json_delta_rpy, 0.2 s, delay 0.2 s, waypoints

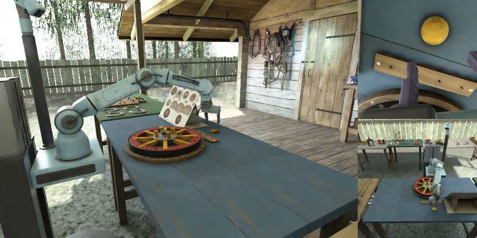R 780 -57 82, 17 10 -98, 51 -86 0, 62. Base. Camera 99 -1087 413, 42 87 -25, 90 -44 -3

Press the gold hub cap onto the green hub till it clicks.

{"arm": {"position": {"x": 1.3, "y": 0.8, "z": -9.7}, "rotation": {"roll": 0.1, "pitch": -0.3, "yaw": 0.2}}, "base": {"forward": 0.0, "left": 0.6, "turn_left": 0.0}}
